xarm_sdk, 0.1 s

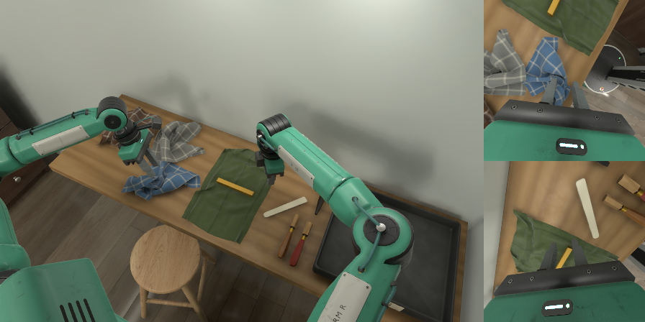R 677 -17 89, 1 -1 -100, -81 -59 0, 30. L 528 299 122, 1 -35 -94, -94 -33 11, 31. Base. Camera 133 -191 927, 53 26 -80, 44 -90 0
right.set_servo_cartesian([677.0, -17.3, 89.4, -180.0, -0.6, -53.7])
right.set_gripper_position(233)
left.set_servo_cartesian([528.2, 299.1, 121.6, 173.2, -19.3, -68.6])
left.set_gripper_position(241)
base.move(0.0, 0.0, 0.0)

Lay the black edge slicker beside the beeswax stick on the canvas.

right.set_servo_cartesian([688.1, -47.4, 91.4, -180.0, -0.6, -45.2])
left.set_servo_cartesian([528.2, 299.5, 121.4, 173.2, -19.2, -68.6])
